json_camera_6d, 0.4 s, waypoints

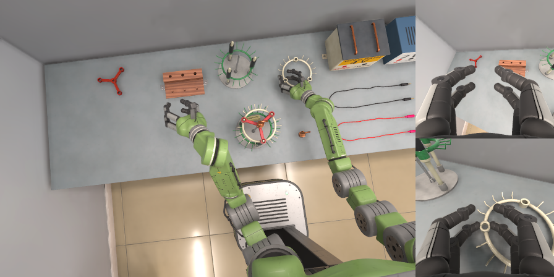R 357 -281 1347, -43 -65 63, 85 -53 4, 31, tips 18 -24 147, 18 23 147, -18 16 145, -18 -16 145. L -104 -100 975, -49 -55 68, 87 -28 40, 34, tips 18 25 147, 18 -25 147, -18 -26 146, -18 27 146. Base. Camera 1345, -2 -11 -99
{"right": {"position": [0.357, -0.281, 1.347], "rotation": [-0.302, -0.550, -0.778, 0.848, -0.527, 0.043], "gripper": 0.031, "thumb": [0.018, -0.024, 0.147], "index": [0.018, 0.023, 0.147], "middle": [-0.018, 0.016, 0.145], "ring": [-0.018, -0.016, 0.145]}, "left": {"position": [-0.104, -0.100, 0.975], "rotation": [0.024, -0.789, -0.614, 0.873, -0.283, 0.398], "gripper": 0.034, "thumb": [0.018, 0.025, 0.147], "index": [0.018, -0.025, 0.147], "middle": [-0.018, -0.026, 0.146], "ring": [-0.018, 0.027, 0.146]}, "base": [0.000, 0.000, 0.000]}

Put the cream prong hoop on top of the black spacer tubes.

{"right": {"position": [0.356, -0.282, 1.337], "rotation": [-0.302, -0.550, -0.778, 0.849, -0.527, 0.043], "gripper": 0.031, "thumb": [0.018, -0.024, 0.147], "index": [0.018, 0.024, 0.147], "middle": [-0.018, -0.002, 0.137], "ring": [-0.018, 0.002, 0.137]}, "left": {"position": [-0.104, -0.099, 0.975], "rotation": [0.025, -0.789, -0.614, 0.873, -0.283, 0.398], "gripper": 0.034, "thumb": [0.018, 0.025, 0.147], "index": [0.018, -0.025, 0.147], "middle": [-0.018, -0.026, 0.146], "ring": [-0.018, 0.027, 0.146]}, "base": [0.000, 0.000, 0.000]}
